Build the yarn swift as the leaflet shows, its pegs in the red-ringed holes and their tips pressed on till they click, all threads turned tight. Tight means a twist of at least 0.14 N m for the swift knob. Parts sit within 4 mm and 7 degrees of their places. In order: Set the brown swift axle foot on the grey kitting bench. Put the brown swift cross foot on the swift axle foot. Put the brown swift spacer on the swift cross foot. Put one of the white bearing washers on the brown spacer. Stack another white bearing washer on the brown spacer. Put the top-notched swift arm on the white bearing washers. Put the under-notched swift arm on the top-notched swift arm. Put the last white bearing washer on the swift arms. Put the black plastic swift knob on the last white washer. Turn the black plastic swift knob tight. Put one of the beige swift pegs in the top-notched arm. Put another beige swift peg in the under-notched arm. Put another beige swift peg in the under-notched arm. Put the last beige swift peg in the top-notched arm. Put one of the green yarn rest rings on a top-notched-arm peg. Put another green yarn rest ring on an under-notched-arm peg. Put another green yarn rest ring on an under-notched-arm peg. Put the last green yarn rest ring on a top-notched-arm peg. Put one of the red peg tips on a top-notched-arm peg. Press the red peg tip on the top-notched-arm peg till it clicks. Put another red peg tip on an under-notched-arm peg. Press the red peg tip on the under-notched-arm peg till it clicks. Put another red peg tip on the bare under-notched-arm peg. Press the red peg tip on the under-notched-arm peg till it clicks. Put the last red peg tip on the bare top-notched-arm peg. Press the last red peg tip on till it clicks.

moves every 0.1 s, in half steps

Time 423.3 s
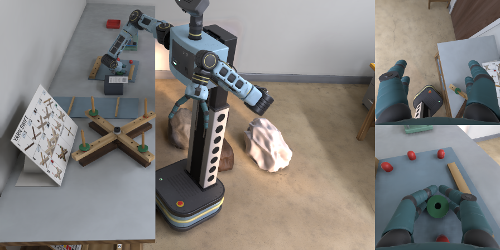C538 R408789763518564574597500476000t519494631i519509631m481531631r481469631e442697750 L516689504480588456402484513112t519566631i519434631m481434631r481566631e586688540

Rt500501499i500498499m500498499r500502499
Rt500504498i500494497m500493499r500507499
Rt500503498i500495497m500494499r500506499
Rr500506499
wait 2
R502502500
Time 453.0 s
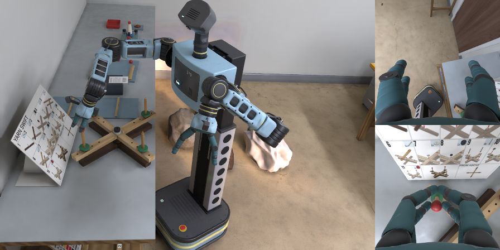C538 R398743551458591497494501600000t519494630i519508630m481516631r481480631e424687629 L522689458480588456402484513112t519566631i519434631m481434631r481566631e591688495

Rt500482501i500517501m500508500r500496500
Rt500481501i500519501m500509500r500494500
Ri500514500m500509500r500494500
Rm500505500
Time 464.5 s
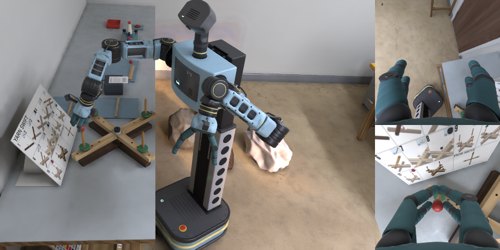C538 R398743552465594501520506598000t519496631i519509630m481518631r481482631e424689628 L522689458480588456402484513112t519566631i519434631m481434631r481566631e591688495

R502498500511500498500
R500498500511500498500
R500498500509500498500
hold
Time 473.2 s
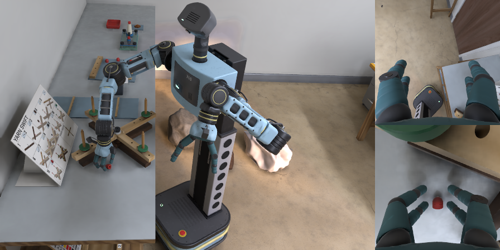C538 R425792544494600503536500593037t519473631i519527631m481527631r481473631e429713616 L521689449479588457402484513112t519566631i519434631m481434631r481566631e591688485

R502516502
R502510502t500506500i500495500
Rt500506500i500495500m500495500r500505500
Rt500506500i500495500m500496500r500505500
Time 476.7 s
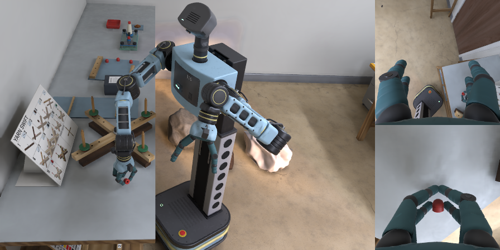C538 R452787518495600505571500570000t519496631i519509631m481519631r481483631e449714590 L521689449479588456402484513112t519566631i519434631m481434631r481566631e591688485

Ri500497498
hold
R502502502
R499516504
R499526504t500502499
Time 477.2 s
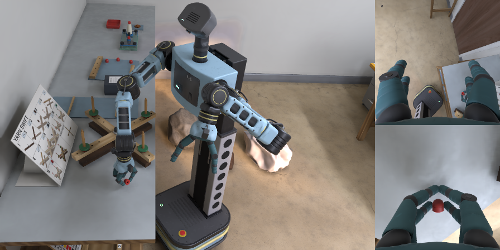C538 R452788518495600505571500570000t519496631i519509630m481519631r481483631e449714590 L521689449479588457402484513112t519566631i519434631m481434631r481566631e591688485

R499530504
R502526502
R502520502
R502514502
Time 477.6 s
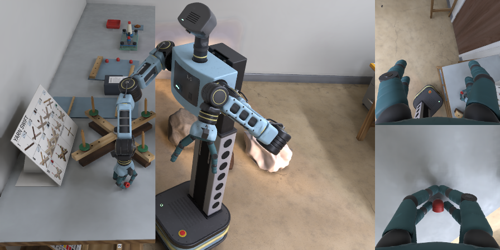C538 R452793518495600505571500570000t519496631i519509630m481519631r481483631e451716589 L521689449479588457402484513112t519566631i519434631m481434631r481566631e591688485

hold
R501504504
hold
hold
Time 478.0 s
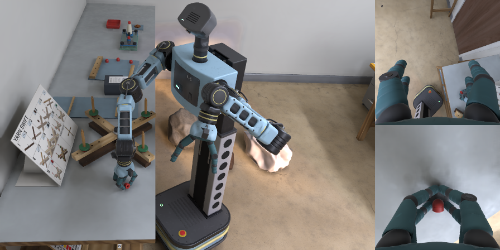C538 R452794518495600505571500570000t519496631i519509630m481519631r481483631e452717589 L521689449479588457402484513112t519566631i519434631m481434631r481566631e591688485

hold
Rt500498500i500500499m500497499r500502499
Rt500488501i500509501m500502500r500497500
Rt500479501i500517501m500506500r500492500
Rt500479500i500517501m500507500r500492500
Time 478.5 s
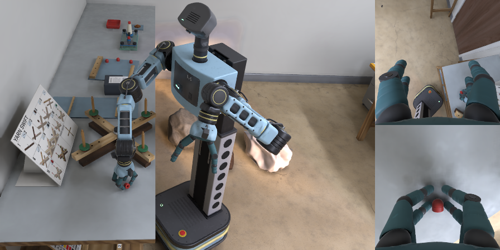C538 R452794518495600505571500570020t519482632i519519631m481521631r481479631e452717589 L521689449479588457402484513112t519566631i519434631m481434631r481566631e591688485

Rt500487499m500507500r500492500
Rm500506501r500494501
Rt500499500i500502500m500505501r500495501
hold
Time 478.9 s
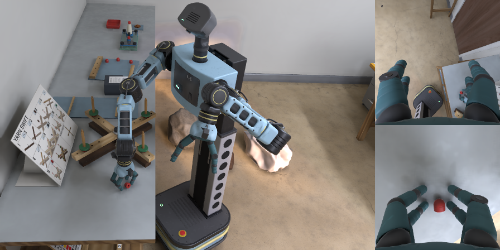C538 R452794518495600505571500570037t519473631i519527631m481527631r481473631e452717589 L521689449479588457402484513112t519566631i519434631m481434631r481566631e591688485

Ri500499500r500497500
Rt500501500r500498500
hold
Rr500501500
Rm500501500r500502500
Rr500503500
R500492502
R500466502
R500444502498500498500t500499500i500501500r500501500
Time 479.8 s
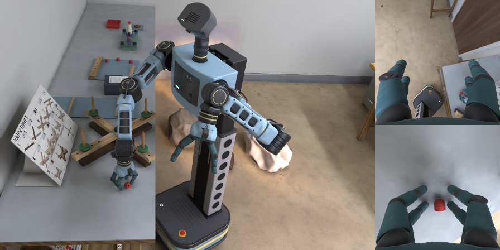C538 R452792518495600505571500570036t519474631i519526631m481528631r481474631e451716589 L521689449479588457402484513112t519566631i519434631m481434631r481566631e591688485

R502436502495500493500m500499500r500499500
R501446504490500488500
R504464503482500480500
R504480501473500472500
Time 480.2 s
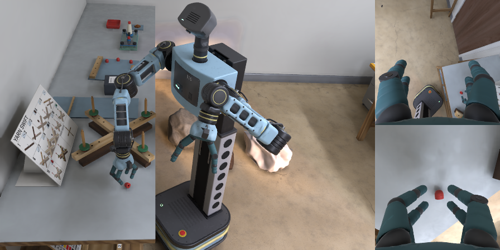C538 R452784518499600501571500570037t519473631i519527631m481527631r481473631e445713593 L521689449479588457402484513112t519566631i519434631m481434631r481566631e591688485

R504488499469500469500
R504492499466500467500
R504492499466500467500
R504494499466500467500
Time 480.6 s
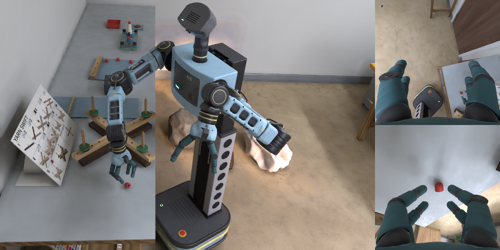C538 R453782517518597482571500570037t519473631i519527631m481527631r481473631e438717603 L521689449479588457402484513112t519566631i519434631m481434631r481566631e591688485

R504494499466500467500
R504496499466500465500
R504496499466500465500
R504496499466500467500
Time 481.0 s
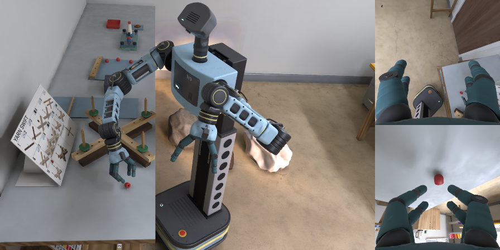C538 R455781515537586464571499571037t519473631i519527631m481527631r481473631e435723611 L521689449479588457402484513112t519566631i519434631m481434631r481566631e591688485

R504496499466500467500
R504496499466502467500
R504496499468502467500
R502498498469502471500
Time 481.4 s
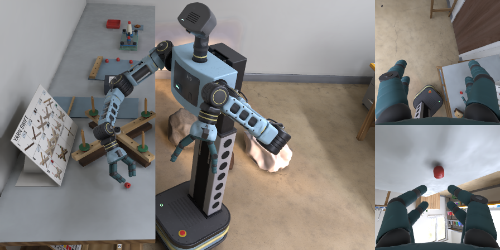C538 R456780514551569449571500570037t519473631i519527631m481527631r481473631e436730618 L521689449479588457402484513112t519566631i519434631m481434631r481566631e591688485

R502502498476500477500
R502504500483500484500
R502504502490500490500
R502502502
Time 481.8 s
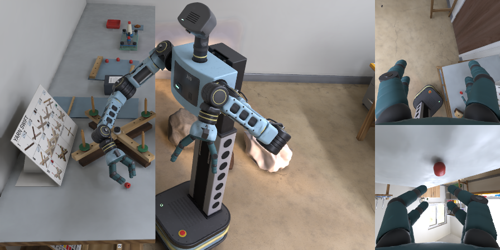C538 R456780514558557442571500570037t519473631i519527631m481527631r481473631e439735620 L521689449479588457402484513112t519566631i519434631m481434631r481566631e591688485

hold
hold
hold
R505504505500492500500
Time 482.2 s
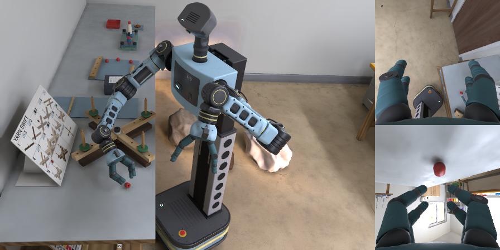C538 R456781514559556441571500570037t519473631i519527631m481527631r481473631e439735620 L521689449479588457402484513112t519566631i519434631m481434631r481566631e591688485

R507512507500484502500
R507532507500484502500
R505548505500488500500
R503550505
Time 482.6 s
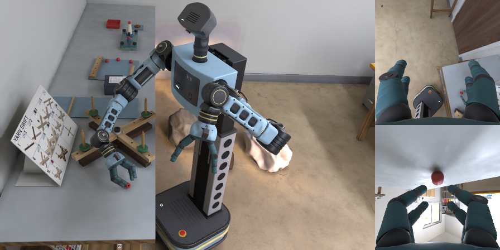C538 R457786514563556446565500576037t519473631i519527631m481527631r481473631e442736616 L521689449479588457402484513112t519566631i519434631m481434631r481566631e591688485

R501538504t500505500i500494500m500495500r500505500
R501524504
R500514502t500505500m500495500r500506500
Rt500505500i500494500m500495500r500506500
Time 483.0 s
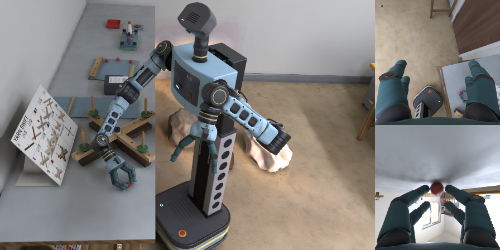C538 R457791514564556447564500576027t519478631i519521631m481522631r481478631e444737614 L521689449479588457402484513112t519566631i519434631m481434631r481566631e591688485

R500502502t500505500i500494500m500495500r500505500
Rt500505500m500495500r500506500
Rt500505500i500494500m500495500r500506500
Rt500499500i500499500m500495500r500506500
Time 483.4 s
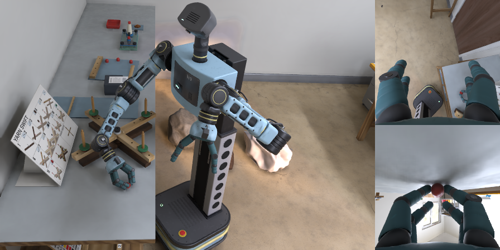C538 R457791514563556447565500576019t519482631i519518632m481517631r481484631e444737614 L521689449479588457402484513112t519566631i519434631m481434631r481566631e591688485

Rt500499500m500495500r500506500
Rm500495500r500506500
Ri500501499m500495500r500506500
Rm500495500r500506500
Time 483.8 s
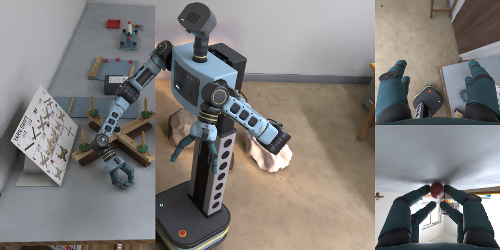C538 R457791514563556447565500576020t519481631i519517631m481511631r481491631e444737614 L521689449479588457402484513112t519566631i519434631m481434631r481566631e591688485

Rm500495500r500506500
Rm500495500
Rm500495500
Rt500504499i500496499m500496498r500504498
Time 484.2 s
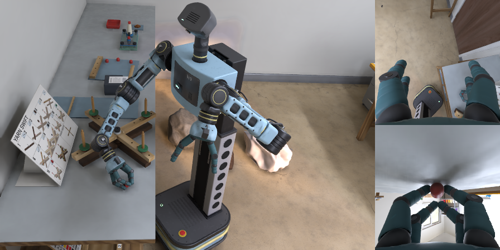C538 R457791514563556447565500576020t519481631i519518631m481508632r481494632e444737614 L521689449479588457402484513112t519566631i519434631m481434631r481566631e591688485

Rt500507498i500491497m500492496r500510495
Rt500505500i500496500m500497499r500502499
Rt500504501i500497501
Rt500488501i500513502m500518500r500480500
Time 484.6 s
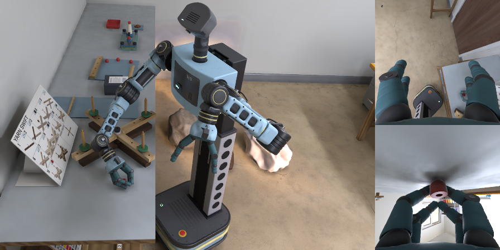C538 R457791514563556447565500576010t519487631i519513631m481508632r481494632e444737614 L521689449479588457402484513112t519566631i519434631m481434631r481566631e591688485

Rt500486500i500514501m500519499r500479499
Rr500481499
Rm500510500
Rm500504500
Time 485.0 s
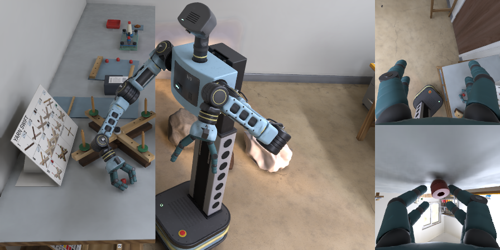C538 R457791514563556447565500576037t519473631i519526631m481526631r481474631e444737614 L521689449479588457402484513112t519566631i519434631m481434631r481566631e591688485

hold
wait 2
R501474504
R501452504
R499440504
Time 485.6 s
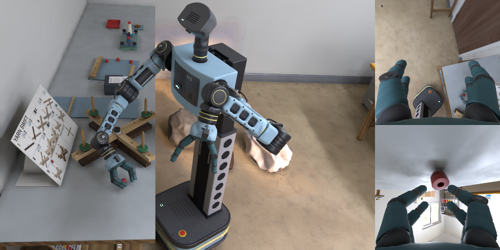C538 R457786514563556447565500576038t519473631i519527631m481527631r481473631e443736615 L521689449479588457402484513112t519566631i519434631m481434631r481566631e591688485

R502444502
R502460502
hold
hold
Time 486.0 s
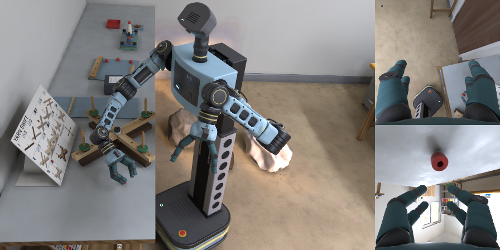C538 R457780514563556447565500576038t519473631i519527631m481527631r481473631e440734617 L521689449479588457402484513112t519566631i519434631m481434631r481566631e591688485

hold
hold
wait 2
B502504500
B507513500
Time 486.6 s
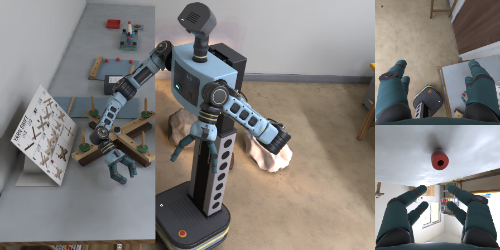C538 R457780514563556446565500576038t519473631i519527631m481527631r481473631e440734616 L521688449479588456402484513112t519566631i519434631m481434631r481566631e591688485

B515525500
B521536500
B526545501
B529550501
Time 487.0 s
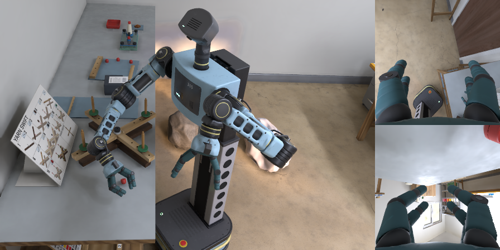C538 R459780494563556447564500576038t519473631i519527631m481527631r481473631e441734599 L523689429480588456402484513112t519566631i519434631m481434631r481566631e592688468

B530552501
B528550500
B525544500
B521536500
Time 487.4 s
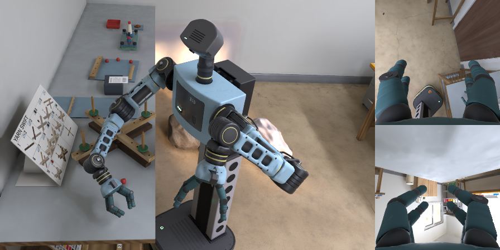C538 R461781469563556447564500576038t519473631i519527631m481527631r481473631e443734575 L525689404479588457402484513112t519566631i519434631m481434631r481566631e595688443

B515525500
B507513500
hold
hold
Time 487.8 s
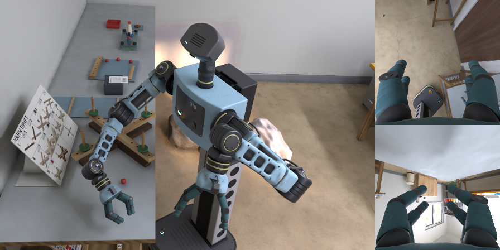C538 R462780464563556447564500577038t519473631i519527631m481527631r481473631e444734567 L526689399480588456402484513112t519566631i519434631m481434631r481566631e595688435

hold
hold
hold
hold
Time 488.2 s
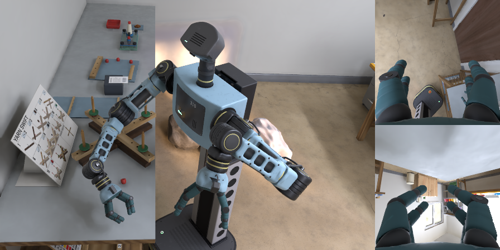C538 R462780464564556447564500577038t519473631i519527631m481527631r481473631e444734567 L526689398480588457402484513112t519566631i519434631m481434631r481566631e595688435

hold
hold
hold
hold
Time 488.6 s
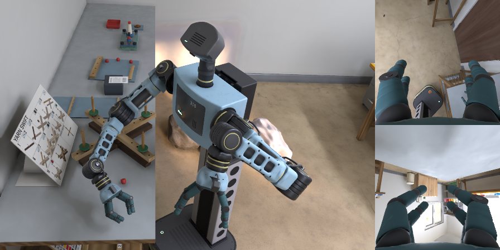C538 R462780464563556447564500576038t519473631i519527631m481527631r481473631e444734567 L526689399479588456402484513112t519566631i519434631m481434631r481566631e595688435

R501498506497492504500
R499496514492482509500
R495496524489472514500
R494496529486464518500 L501498504
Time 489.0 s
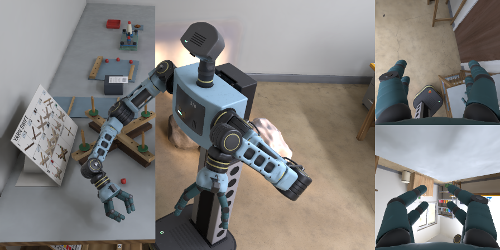C538 R461780466566557451556506583038t519473631i519527631m481527631r481473631e444734566 L526689399480588457402484513112t519566631i519434631m481434631r481566631e595688435

R493496533486460520500
R495494534484458519500
R495496534484458519500
R495496534484458519500
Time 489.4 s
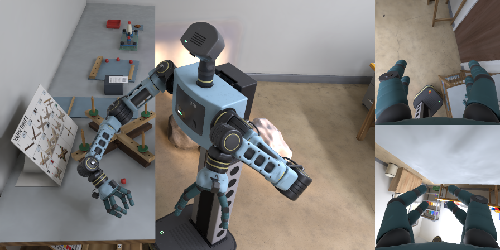C538 R460780472569561462534519592038t519473631i519527631m481527631r481473631e443731566 L526689399479588456402484513112t519566631i519434631m481434631r481566631e595689435

R493494533484458519500
R495494534484458519500
R495496534486458520500
R496496532486458522500
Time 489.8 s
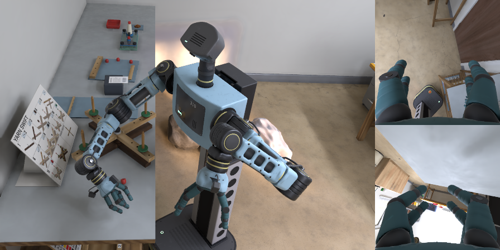C538 R459779477570566473508530595038t519473631i519527631m481527631r481473631e441729565 L526689399480588456402484513112t519566631i519434631m481434631r481566631e595689435

R496494532484458521500
R495494534484458519500
R495494534484458519500
R495496534486458520500
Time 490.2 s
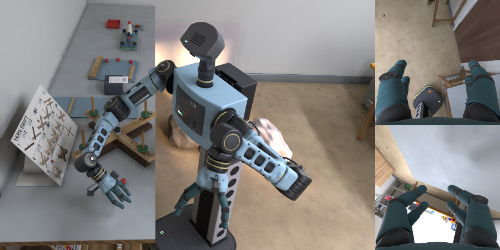C538 R458779482567572483482538591038t519473631i519527631m481527631r481473631e440727565 L526689399480588456402484513112t519566631i519434631m481434631r481566631e595689435

R495496534484458519500
R495496534484458519500
R495494534484458519500
R497494534486458520500
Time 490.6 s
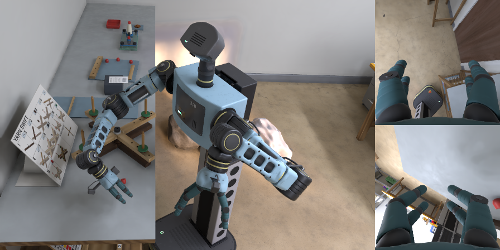C538 R457778488561579492456542579038t519473631i519527631m481527631r481473631e438725567 L526689399480588457402484513112t519566631i519434631m481434631r481566631e595689435

R497496534486458520500
R497496534484458519500
R495494534484458519500
R495494534484458519500
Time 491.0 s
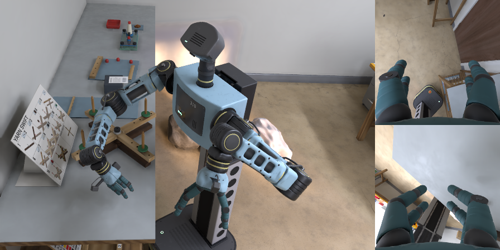C538 R457778493553585498434542562038t519473631i519527631m481527631r481473631e436723570 L526689399480588457402484513112t519566631i519434631m481434631r481566631e595689435

R497496534484460519500
R497496534484460519500
R497496534484458519500
R495496534486458522500
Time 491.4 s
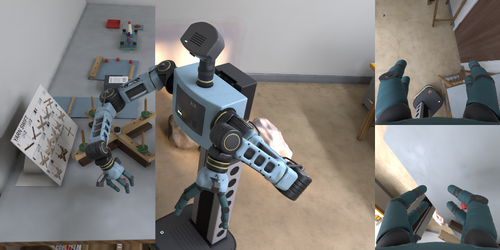C538 R456777498543590502417539540038t519473631i519527631m481527631r481473631e433722574 L526689399479588457402484513112t519566631i519434631m481434631r481566631e595689435

R495496534486458522500
R497494534484458519500
R497496536484458519500
R497496536484458519500
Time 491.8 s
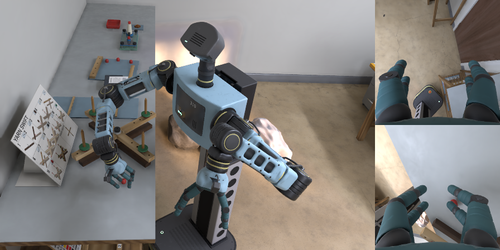C538 R455777504531595502406530516038t519473631i519527631m481527631r481473631e431720578 L526689399479588457402484513112t519566631i519434631m481434631r481566631e595689435

R497496536486460520500
R497496536486460520500
R497496534486458520500
R497496534484458519500
